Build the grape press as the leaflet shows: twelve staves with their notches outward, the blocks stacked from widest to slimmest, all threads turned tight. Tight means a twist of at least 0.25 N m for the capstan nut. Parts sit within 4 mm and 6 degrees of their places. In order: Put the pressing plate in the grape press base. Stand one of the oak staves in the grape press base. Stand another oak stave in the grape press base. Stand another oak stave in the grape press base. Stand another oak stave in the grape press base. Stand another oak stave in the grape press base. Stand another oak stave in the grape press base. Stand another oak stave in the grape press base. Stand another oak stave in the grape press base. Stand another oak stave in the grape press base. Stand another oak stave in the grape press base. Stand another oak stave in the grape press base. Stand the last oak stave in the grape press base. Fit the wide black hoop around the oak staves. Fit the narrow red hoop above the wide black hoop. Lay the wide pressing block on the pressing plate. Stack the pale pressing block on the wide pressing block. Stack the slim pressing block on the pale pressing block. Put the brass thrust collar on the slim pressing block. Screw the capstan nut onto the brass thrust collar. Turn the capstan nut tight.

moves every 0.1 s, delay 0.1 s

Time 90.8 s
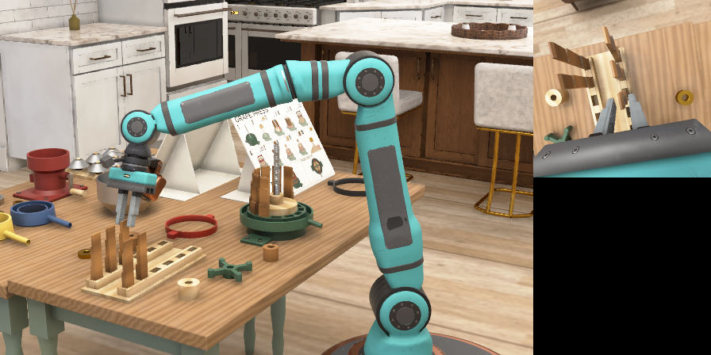C516 R415667727484594471413500549023

hold
hold
R501497500
R501491500
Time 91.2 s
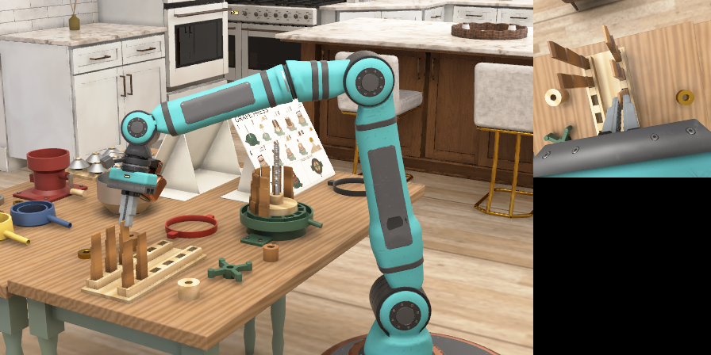C516 R415667727484594471413500548006

R501483500
R501471501
R502461501500499500500
R507453501500497500500
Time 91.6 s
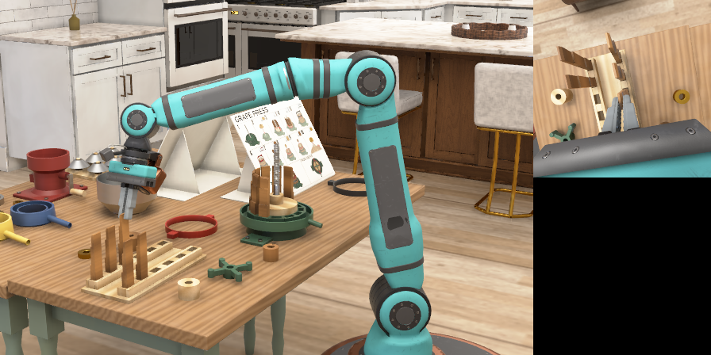C516 R415661727484594471413500549006

R515451502500493500500
R533457504500485500500
R550467506500476500500
R566479508500469500500
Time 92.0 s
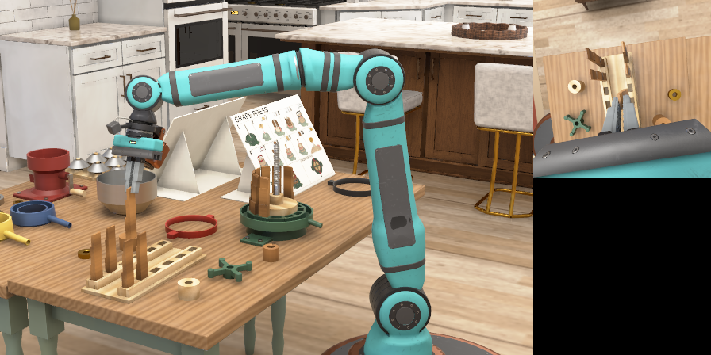C516 R421645728487595470407500538006

R573488511500465500500
R576493515500462499500
R576495521501461499500
R574496527501460499500
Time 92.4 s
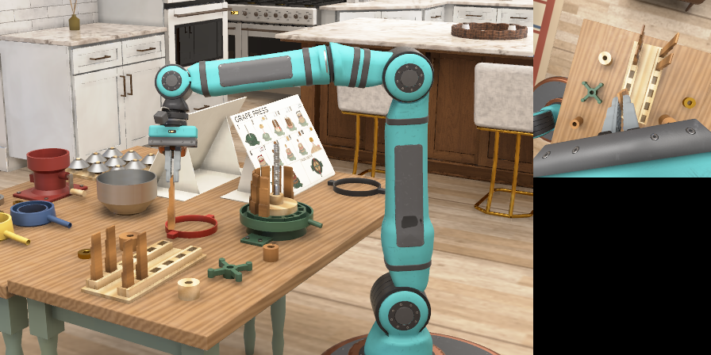C516 R446641732500595468400499496006

R573496532501459499500
R569495539500458499500
R566495544501458499500
R561495550501458499500
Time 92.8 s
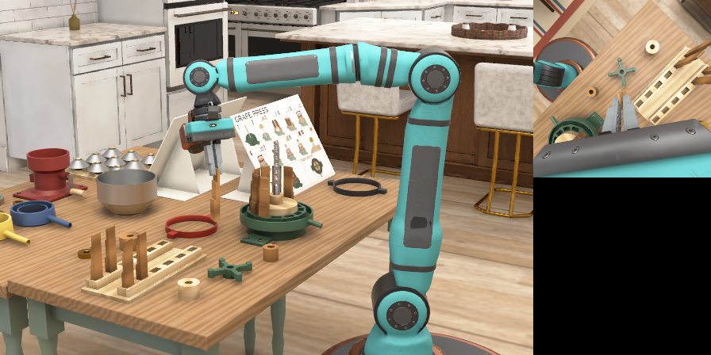C516 R474639746517595473418499443006

R557496555501459499500
R551495560501459499500
R547496563501460499500
R542498565501462499500
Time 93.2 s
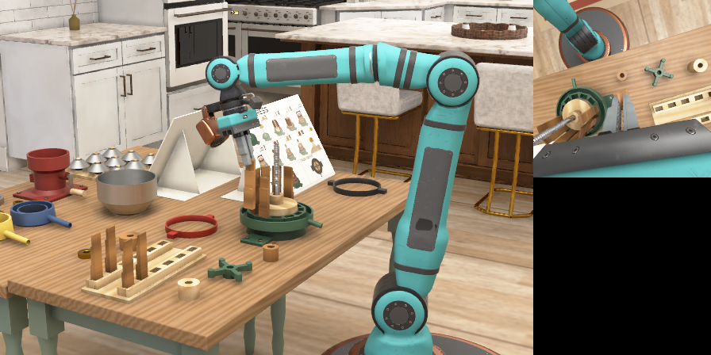C516 R492638766528595485455499411006

R537502564501464499500
R530512556502469499500
R524522545502475499500
R515529529502484499500
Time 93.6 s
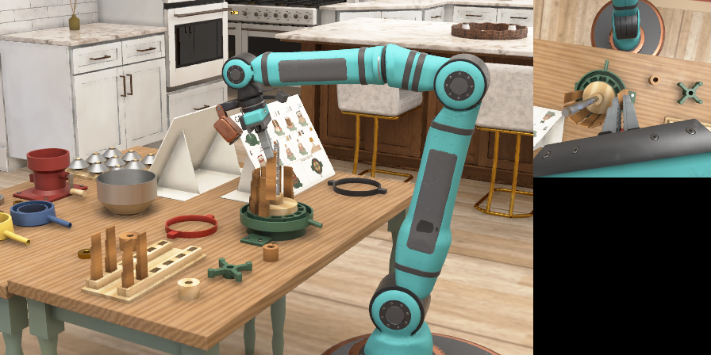C516 R504641786532595497492500400006

R508531515
R503526506501497500500
R501518502
R501509500
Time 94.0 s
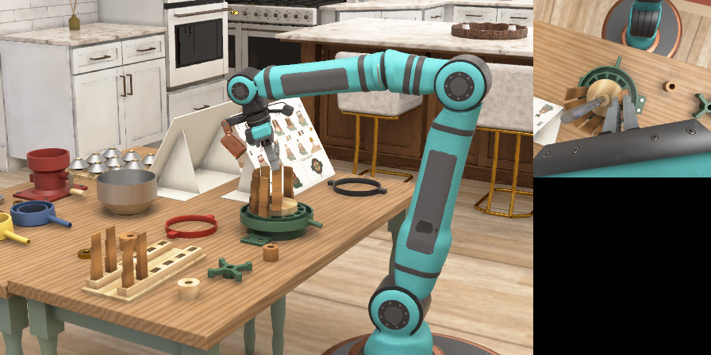C516 R506651790533594501499501400006

hold
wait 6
R501500499
hold
hold
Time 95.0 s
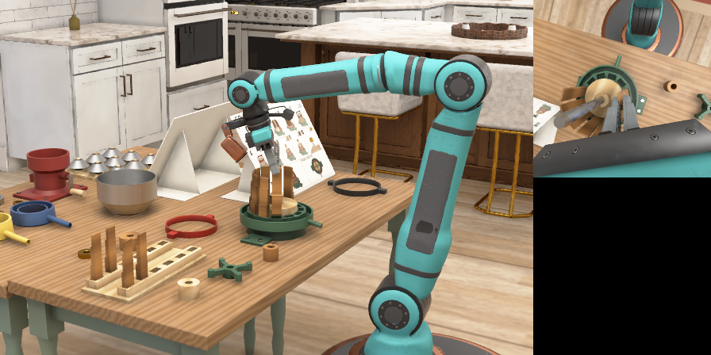C516 R505652790532595501499501400006

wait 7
R500501499
R500503499
R500505499
R501506499
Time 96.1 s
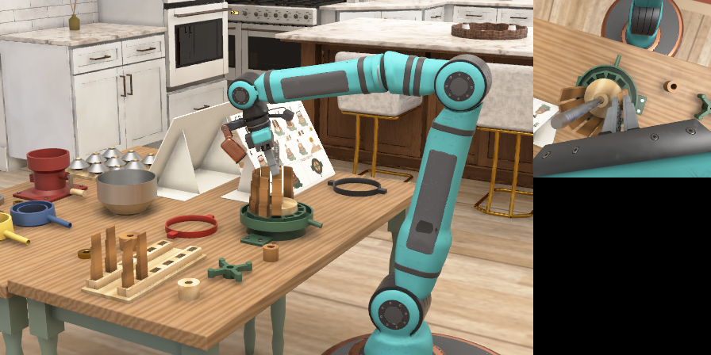C516 R505653790532595501499501400006

R501506500
R501506500
R500506500
R501506499
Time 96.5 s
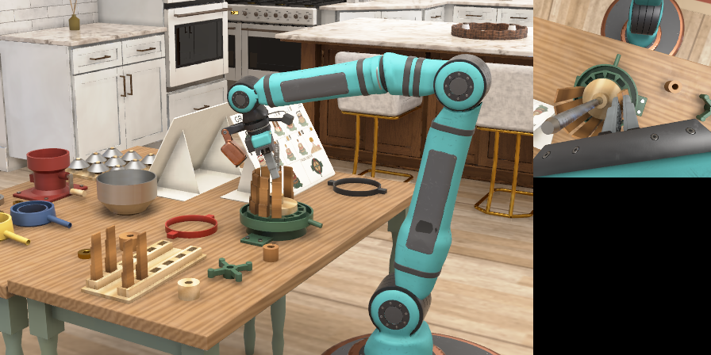C516 R505655790532595501499501400006

R501506499501500500500
R501506499
R501506499
R501506499
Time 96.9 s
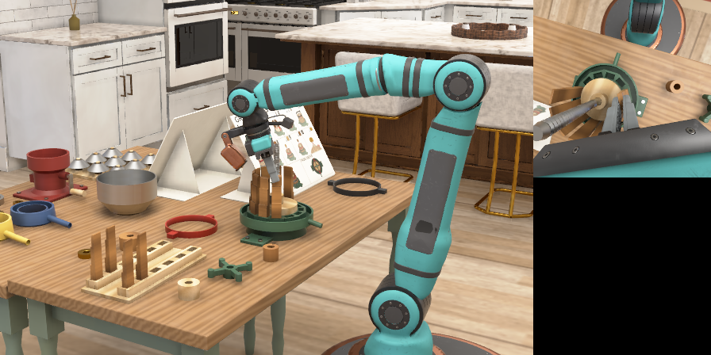C516 R505658790533595501499502400006

R501504499
hold
hold
R501499500500500500517
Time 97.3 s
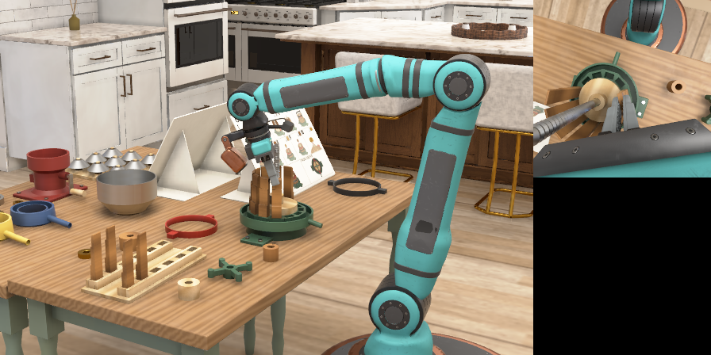C516 R505659790533595502499502400006

hold
hold
hold
hold
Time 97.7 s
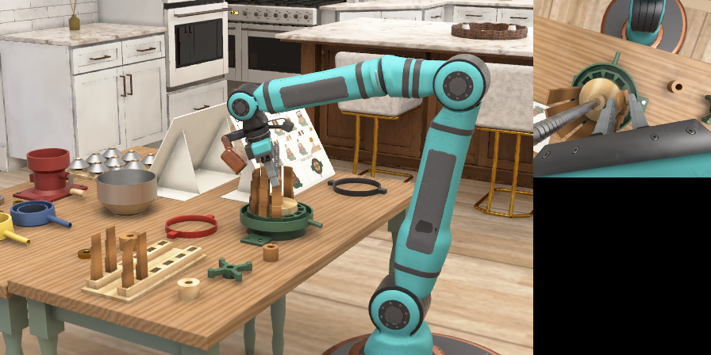C516 R505659790533594502499502400023

R500494499
R500486499
R499473498500501500500
R498460496500503500500
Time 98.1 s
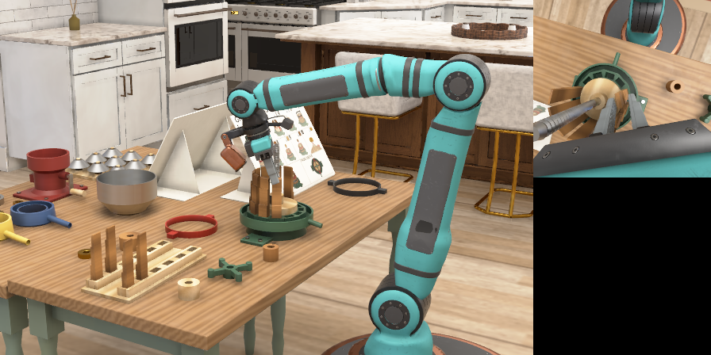C516 R505655790533595502499502400023

R490453487500509501500
R481453475500516501500
R469464462500525500500
R459477451499532500500
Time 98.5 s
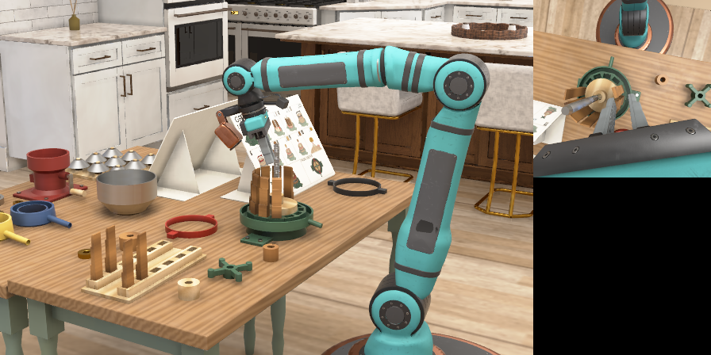C516 R499640782531595497482503402023

R453491445499537500500
R450500441499539501500
R450506441499540501500
R449508440499540501500
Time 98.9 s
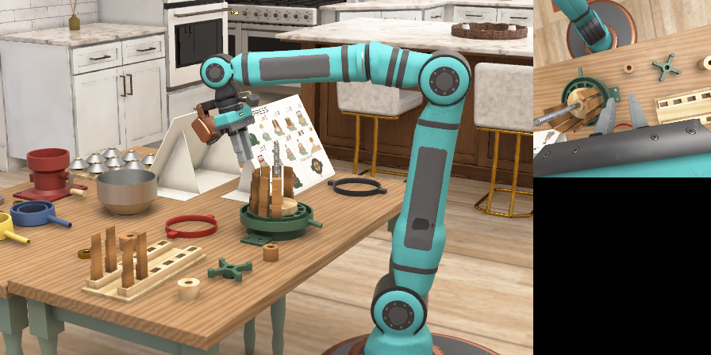C516 R484638765527595485445502416023

R448508441498540501500
R448508441498540501500
R448508442498541501500
R448508442499541501500
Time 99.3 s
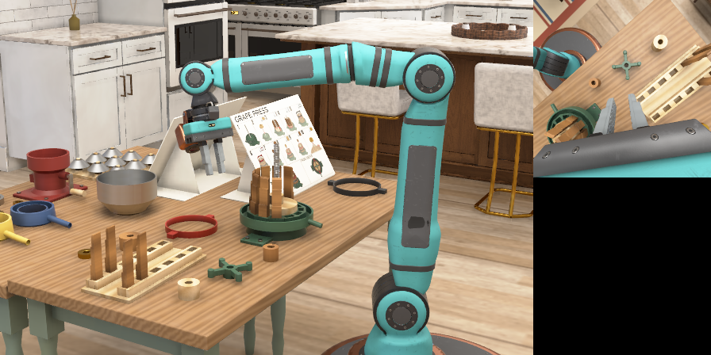C516 R466641745516595474413502451023

R448509442499540501500
R448508442499540501500
R448509443499540501500
R449510445498540502500
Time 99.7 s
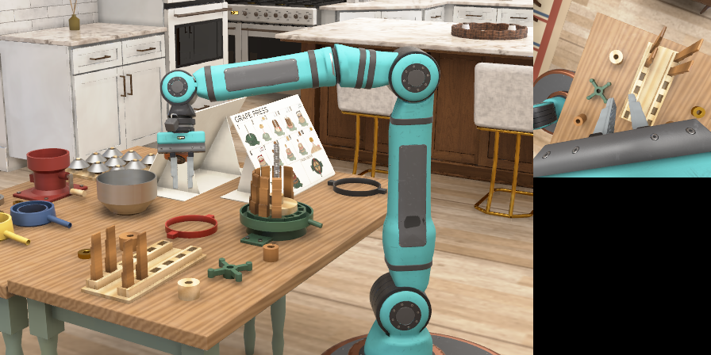C516 R445644722500595469400501504023

R453516450498536502500
R459522457498531501500
R471529468499523501500
R482531480499515501500
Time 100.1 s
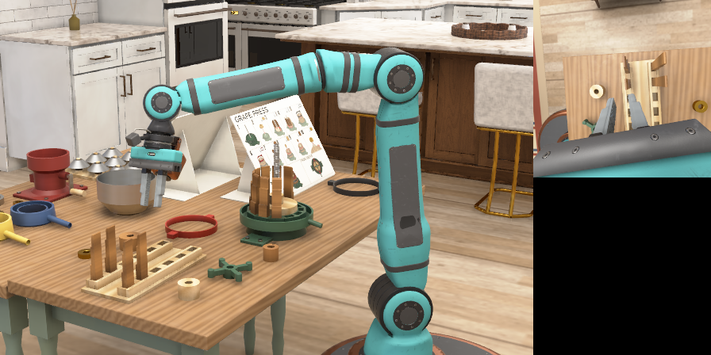C516 R431650708488595470408501539023

R492527490499508501500
R497519497
R500511500
hold
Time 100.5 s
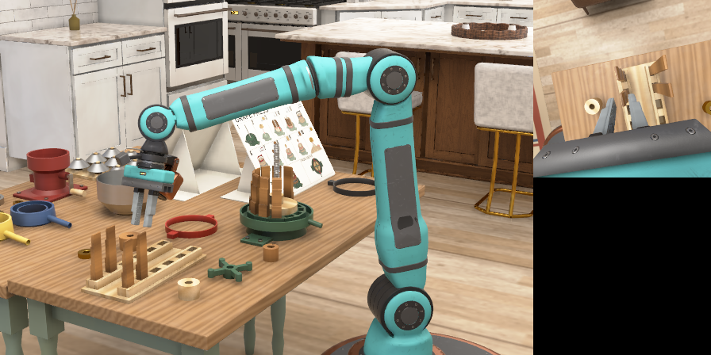C516 R428660704485594471412501548023

R501500500
hold
hold
hold
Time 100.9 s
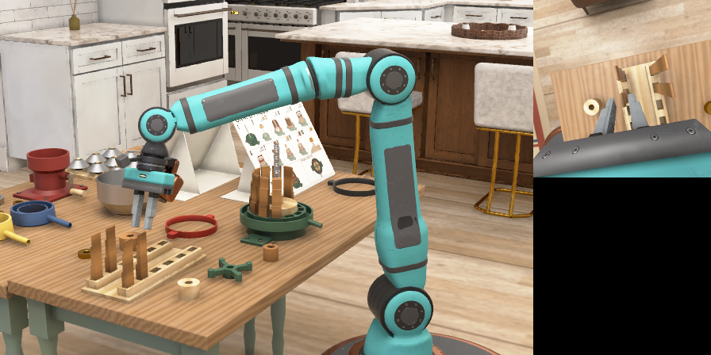C516 R428660704485594471412500548023

hold
hold
hold
R502498501
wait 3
R501503502
R502507503501501500500
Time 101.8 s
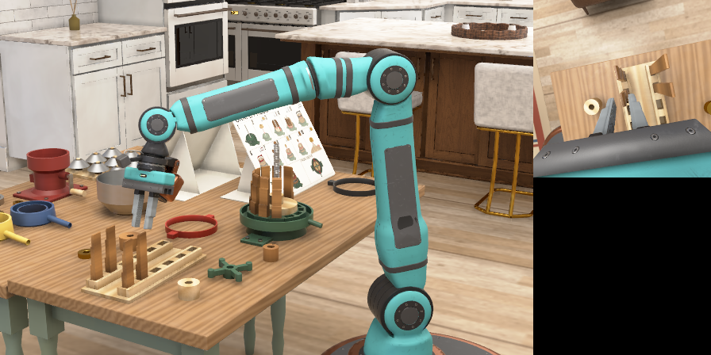C516 R428660704485594471412500548023

R502513503
R502515502
R502514501
R501509501
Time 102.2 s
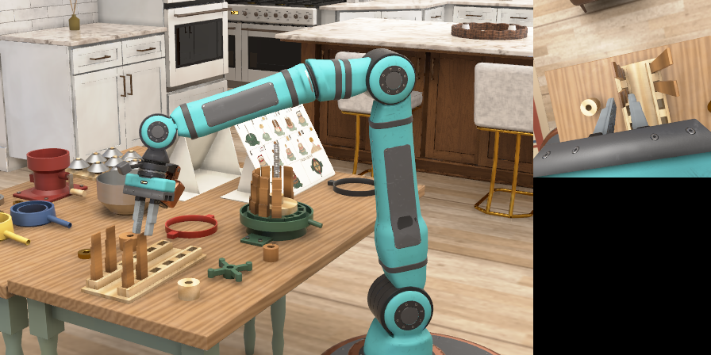C516 R428665705485595472413500549023

R501504500
R501501500500500500477
hold
hold
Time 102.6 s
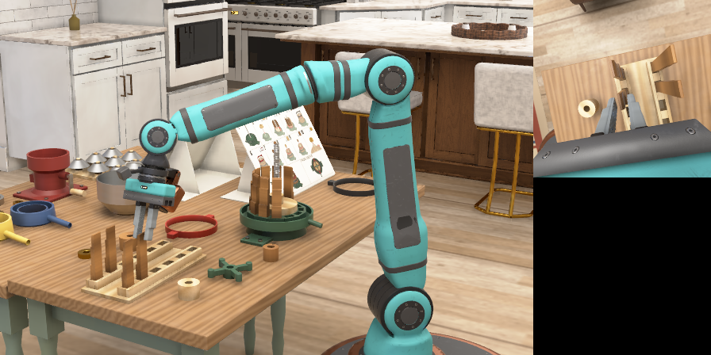C516 R428667705485595472413500549006

R502498501
R502497501
R502491501
R501483500
R501471501
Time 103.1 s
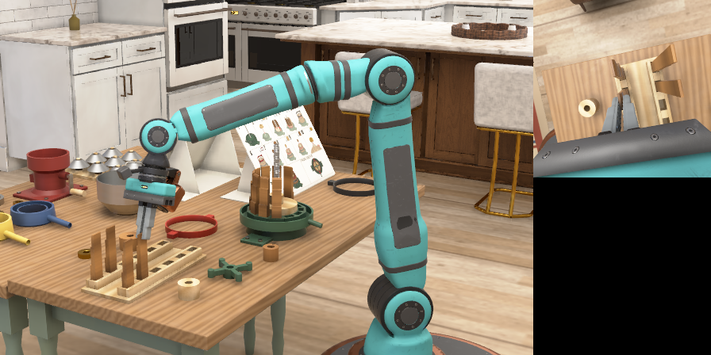C516 R428666705485595472413500549006

R502460501500499501500
R506447505500496501500
R511437509500491500500
R520434518500484500500
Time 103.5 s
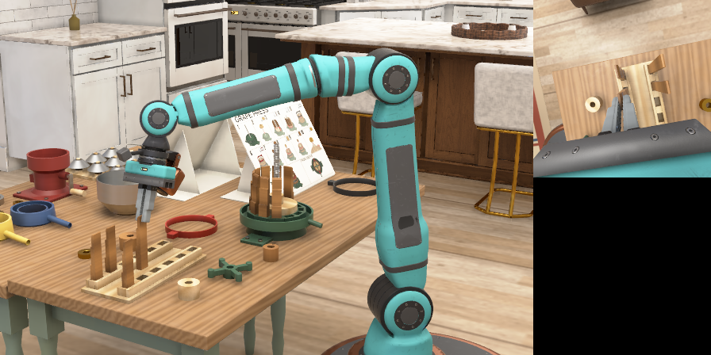C516 R429651706485595472411499546006

R529438526500476500500
R539448535500468500500
R546458542500462499500
R552470548500458499500
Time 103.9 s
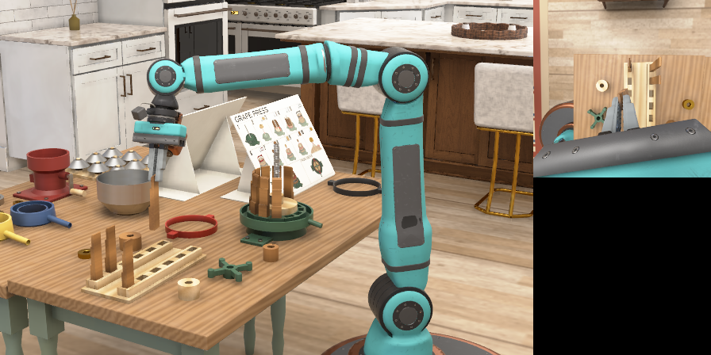C516 R437632713492595469403499523006

R555478551500455499500
R557484554500453499500
R557486555501452499500
R557487555501452499500
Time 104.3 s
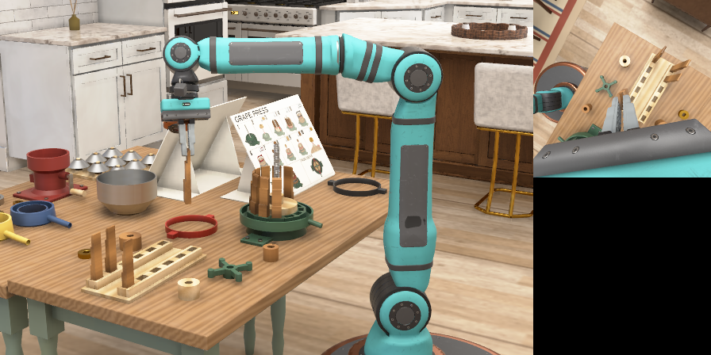C516 R458623733511595470407499464006

R557487555501453499500
R556487556501453499500
R556487557501453499500
R555487557501452499500
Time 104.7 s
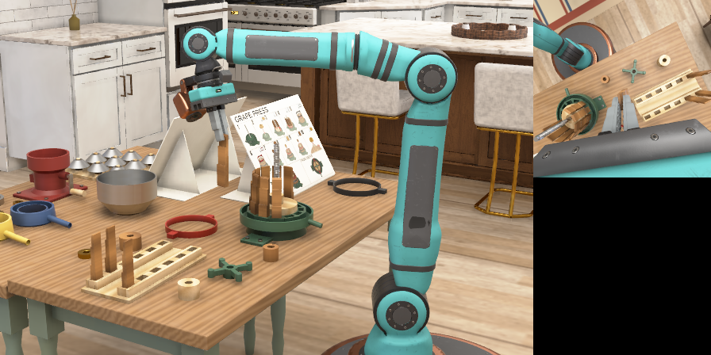C516 R477618753525595481441500419006

R555488557501452499500
R553488556501453499500
R551488554501455499500
R546489549502459499500
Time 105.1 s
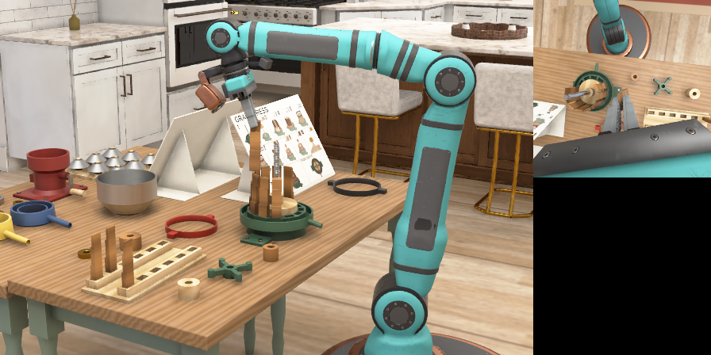C516 R496614773531595498495500400006

R541491544502463499500
R534496537502468499500
R528504531501474499500
R519518521501482499500
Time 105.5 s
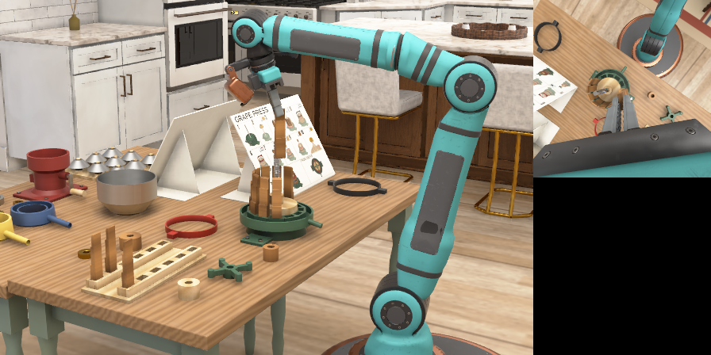C516 R509612787530595511534501406006

R511533512501490500500
R505551505
R502562502
R501564500
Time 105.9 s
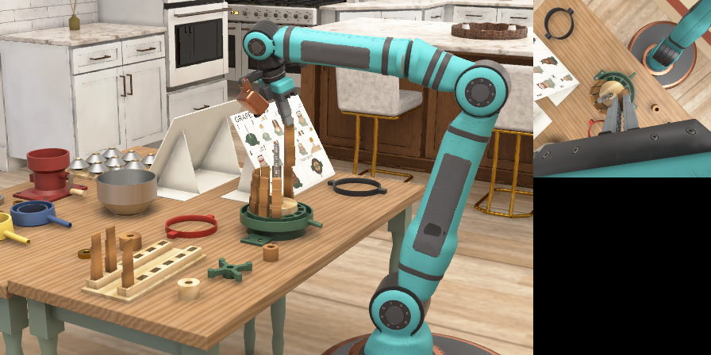C516 R513622792528594517548501413006

R501559500
R501549499
R501539499
R501527499
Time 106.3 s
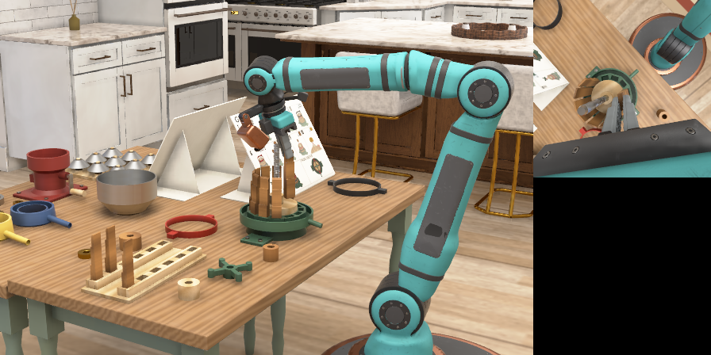C516 R513643793528594517549501413006

R501517500
R501508500
hold
hold
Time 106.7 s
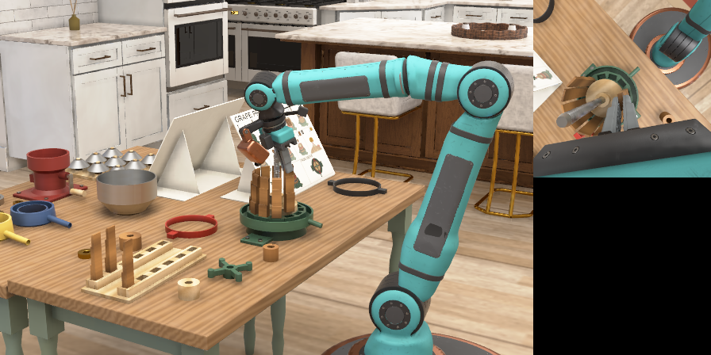C516 R513651793528594517549502413006

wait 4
R501500499
hold
hold
R501499499
hold
hold
hold
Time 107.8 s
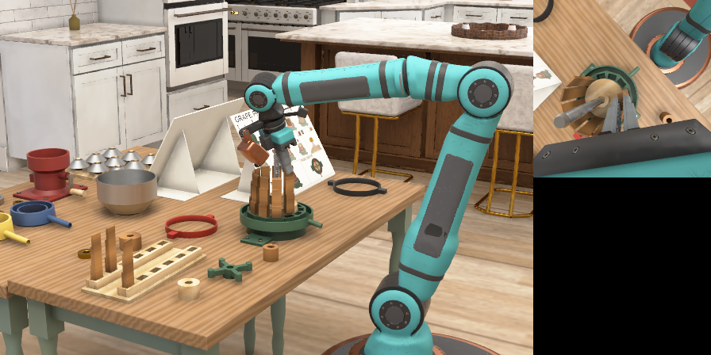C516 R513652792528594517549501413006

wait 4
R501500499
R501502499
R501504498
R501505498
R501506499
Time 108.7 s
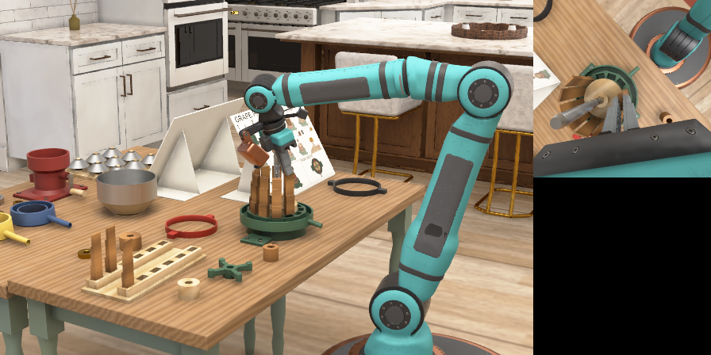C516 R513653792528594517549501413006

R501506500
R501506500
R501506499
R501506499
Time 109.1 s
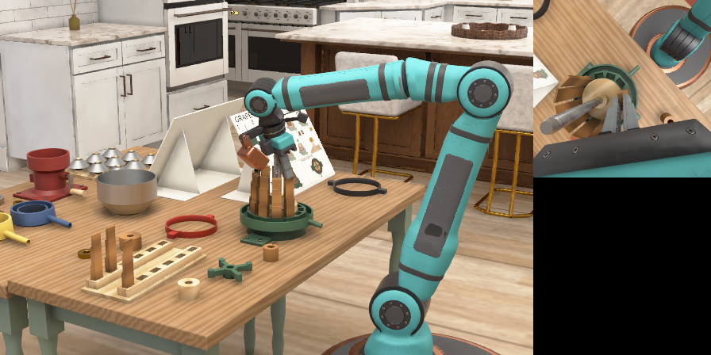C516 R513655792528594517549501413006

R501506499
R501506499
R501506499501500501500
R502506499
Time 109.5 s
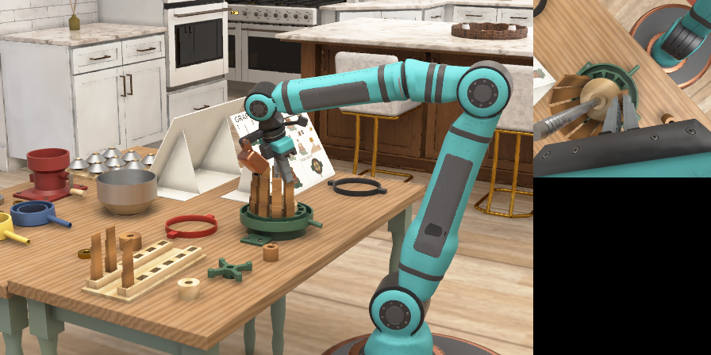C516 R513658792528594517549502413006

hold
hold
hold
R501500499500500500517
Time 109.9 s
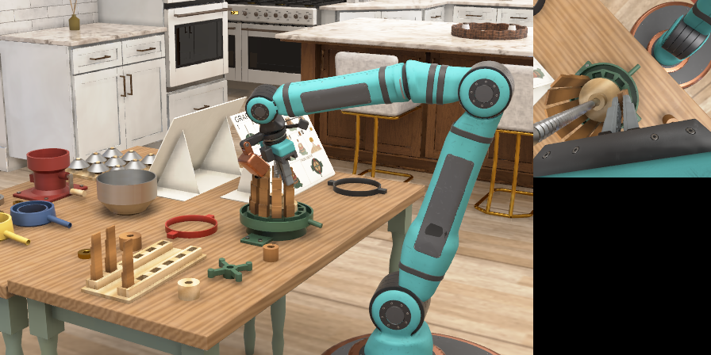C516 R514659792527595518549503413006

hold
hold
hold
R501498500
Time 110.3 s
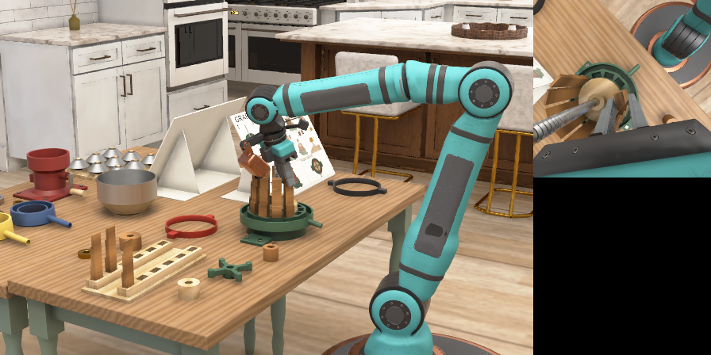C516 R514660791527595518549503413023

R501494500
R500487500
R498476498500499500500
R494466495
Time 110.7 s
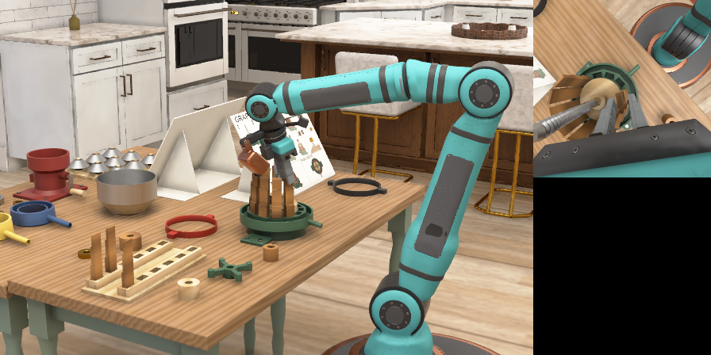C516 R513656791527595518549503413023

R483464486500497500500
R468468476500495500500
R455479466500493499500
R446489460499492499500
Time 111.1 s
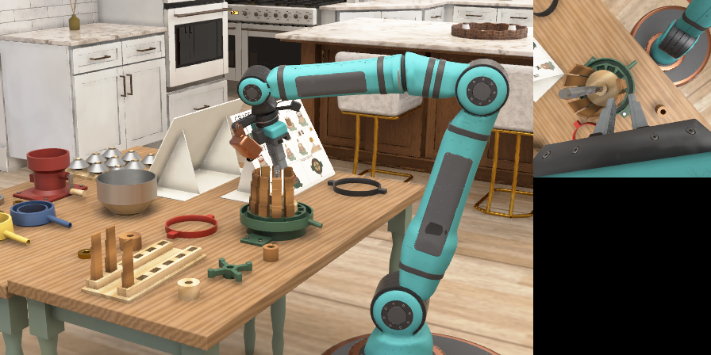C516 R506645786526595519553503415023

R442497457499491499500
R440501455499491500500
R440503455499491500500
R440503455499491500500
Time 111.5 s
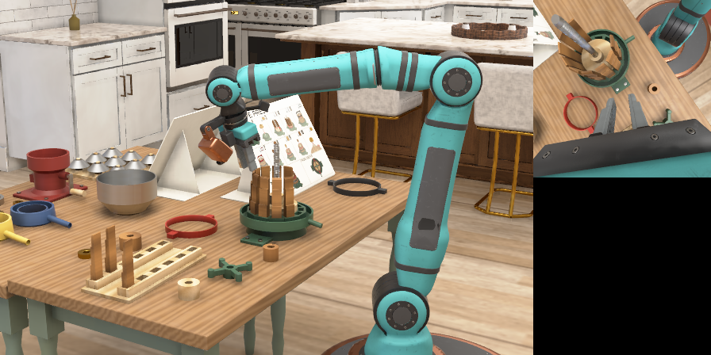C516 R483644769525594522562502422023

R440502455499490500500
R440502455499490500500
R440502455499491500500
R440503456499491500500
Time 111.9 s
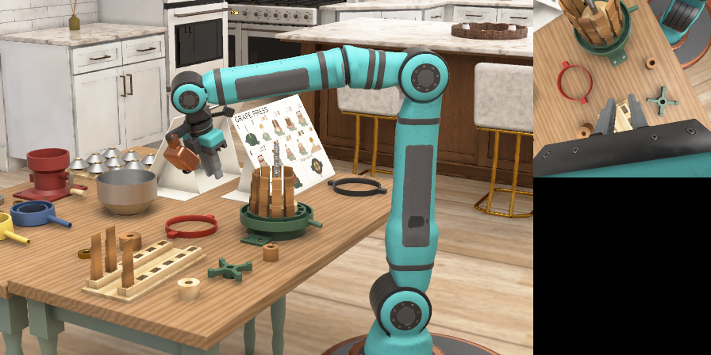C516 R462645753523594525571501430023

R439503456499491500500
R440503456499491500500
R440502456499491500500
R440502456499491501500
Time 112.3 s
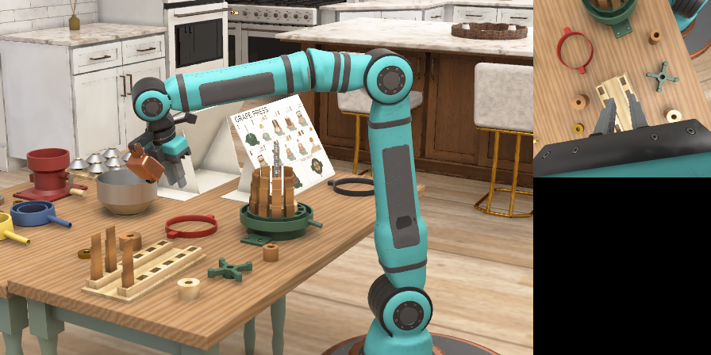C516 R443646740521594526578500437023

R440503456499490501500
R440505456499491500500
R444511459499491500500
R450518464499492500500
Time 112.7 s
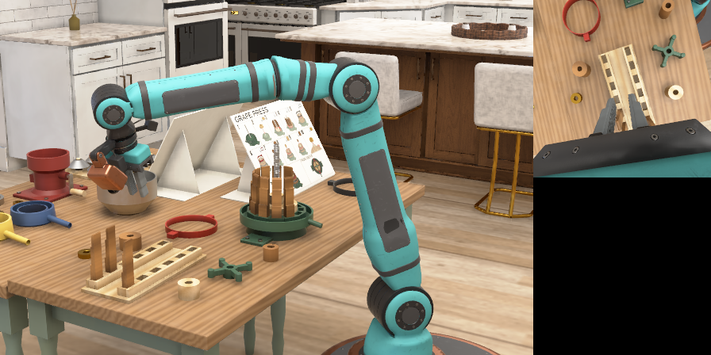C516 R419648722518594528585500447023

R464524473500494501500
R477528483500496501500
R489526491
R496519497
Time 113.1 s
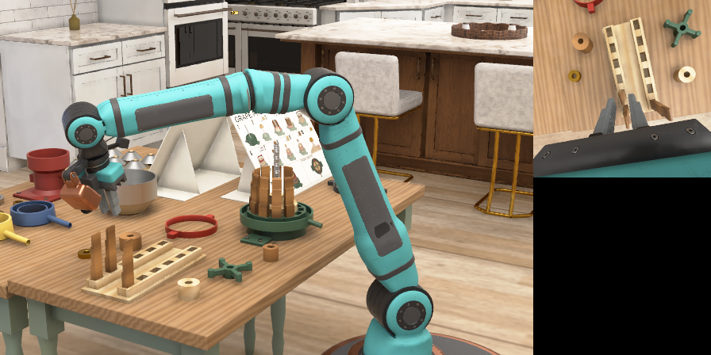C516 R409656715516594529588500452023

R499511499
hold
hold
hold
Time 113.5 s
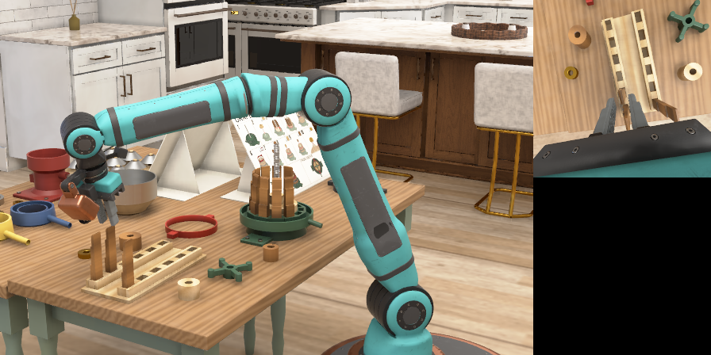C516 R408660714515595529588500452023

hold
hold
hold
R502498502
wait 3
R501503501
